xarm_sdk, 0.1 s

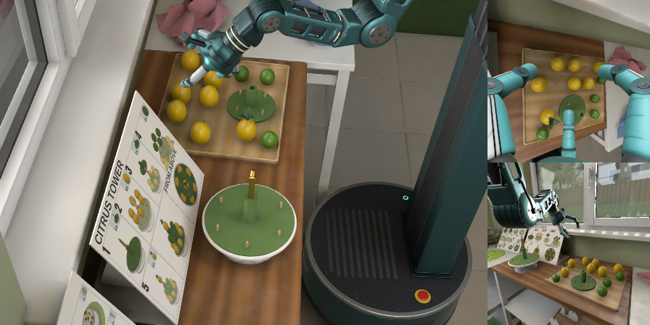R 592 77 250, 45 -45 -77, -53 -83 18, 92, tips 0 -57 152, 46 27 152, -46 27 152. Base. Camera 504 1354 1320, -1 -68 -74, -100 -2 4
arm.set_servo_cartesian([591.7, 76.8, 250.4, 167.0, -38.0, -24.5])
arm.set_gripper_position(528)
arm.move_thumb(0.0, -56.5, 152.5)
arm.move_index(46.0, 26.5, 152.1)
arm.move_middle(-45.9, 26.5, 152.1)
base.move(0.0, 0.0, 0.0)

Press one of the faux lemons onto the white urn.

arm.set_servo_cartesian([593.7, 78.1, 253.5, 167.2, -39.1, -25.2])
arm.set_gripper_position(421)
arm.move_thumb(0.0, -49.5, 152.5)
arm.move_index(35.0, 20.5, 152.1)
arm.move_middle(-34.9, 20.5, 152.1)
base.move(0.1, 0.0, 0.0)
